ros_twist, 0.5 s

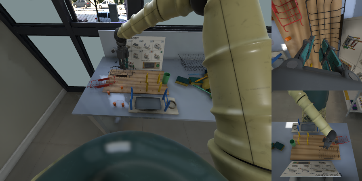R 748 215 129, -1 0 -100, 96 -30 -1, 26. Camera 127 12 575, 64 11 -76, 16 -99 0

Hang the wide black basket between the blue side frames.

twist: {linear: {x: 0.164, y: 0.069, z: -0.041}, angular: {x: 0.01, y: 0.00, z: 0.68}}
gripper: {position: 0.026}
